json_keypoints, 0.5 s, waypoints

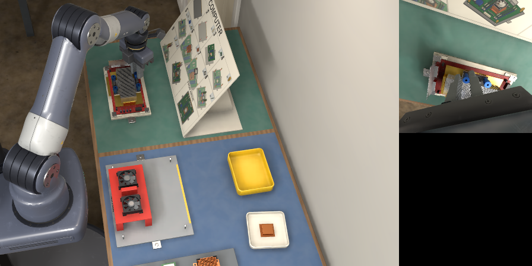R 384 424 878, 0 0 -100, 54 -84 0, 18. Base. Camera 236 -845 2269, 17 57 -80, 98 -21 6
{"arm": {"points": [383.9, 424.1, 998.3, 373.1, 440.0, 878.3, 393.9, 407.7, 878.3]}, "base": [0.0, 0.0, 0.000]}

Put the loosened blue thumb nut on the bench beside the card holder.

{"arm": {"points": [380.2, 425.8, 997.7, 365.2, 427.4, 877.8, 394.4, 424.8, 877.7]}}
